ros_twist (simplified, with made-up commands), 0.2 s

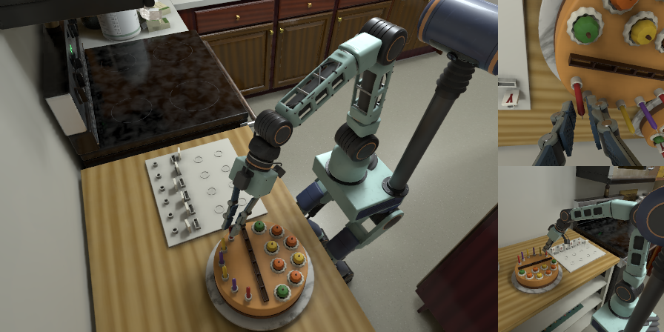R 529 153 1023, 46 21 -86, -40 92 1, 18. Base. Camera 673 581 1759, -27 -61 -75, -92 39 1

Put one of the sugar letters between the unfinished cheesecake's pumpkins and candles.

twist: {linear: {x: -0.001, y: 0.000, z: 0.004}, angular: {x: -0.02, y: 0.00, z: 0.00}}
gripper: {position: 0.018}
cmd_vel: {linear: {x: 0.000, y: 0.000}, angular: {z: 0.00}}
